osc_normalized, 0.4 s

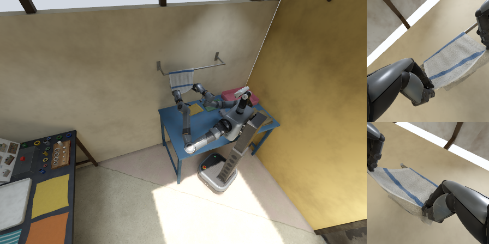R 563 29 485, 85 -7 -53, 53 -3 85, 0, tips 15 36 123, 23 43 122, 6 48 125, -13 47 121. L 616 218 487, 78 -35 -52, -48 21 -85, 0, tips 17 -28 122, 23 -42 121, 6 -40 120, -13 -48 121. Base. Camera -261 1060 1469, 44 -49 -75, -71 -70 5

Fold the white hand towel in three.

[0.000, 0.003, 0.208, 0.000, 0.000, 0.000, 1.00, 0.000, 0.000, 0.000, 0.000, 0.000, 0.000, 0.000, 0.000, 0.000, 0.000, 0.000, 0.000, 0.000, 0.002, 0.208, 0.000, 0.000, 0.000, 1.00, 0.000, 0.000, 0.000, 0.000, 0.000, 0.000, 0.000, 0.000, 0.000, 0.000, 0.000, 0.000, 0.000, 0.000, 0.000]
